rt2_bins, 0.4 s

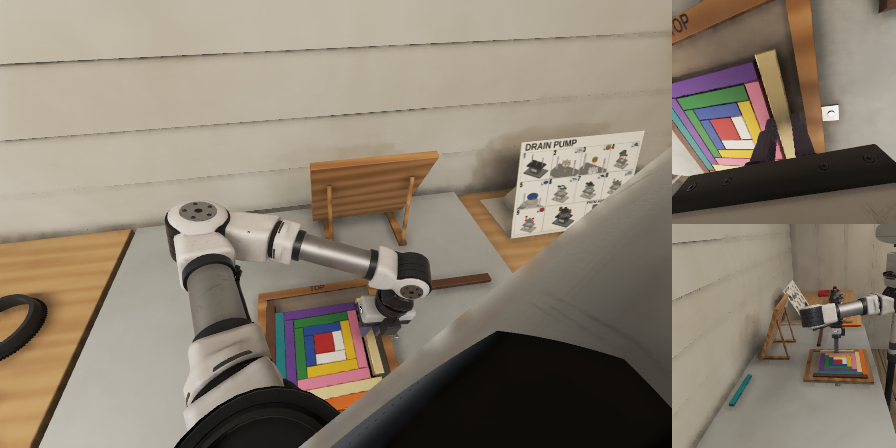R 398 -248 36, 10 22 -97, -40 -89 -24, 21. Base. Camera 236 -44 660, 57 -38 -73, -56 -83 0

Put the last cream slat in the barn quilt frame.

0 128 129 126 128 128 128 172 128 128 128
